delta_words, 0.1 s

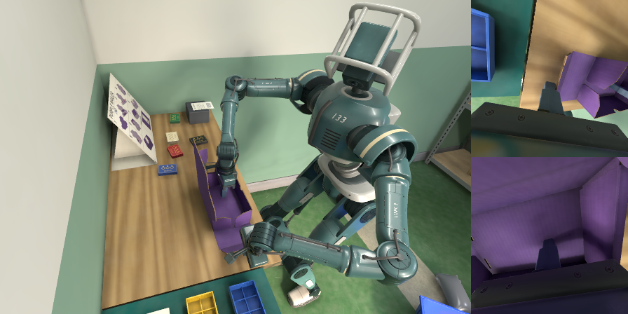R 0 817 766, -2 100 -5, -33 4 94, 0. L 81 789 493, -13 92 36, -30 -39 87, 0. Base. Camera 832, 4 63 77, 100 -6 0

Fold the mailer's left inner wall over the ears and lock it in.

R left 1 down 15 tipaway 0 open 1 L left 8 up 11 away 17 tipaway 8 tipleft 3 open 1
